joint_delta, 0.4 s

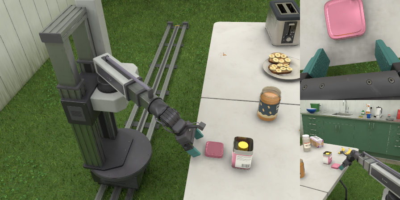R joints 40 60 60 26 -62 -46, 560 -332 768, 61 0 -79, 0 -100 0, 94. Torso joints 444. Camera 669 -1218 1764, -25 73 -63, 97 24 -10

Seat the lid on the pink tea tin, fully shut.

R456527527463502553500
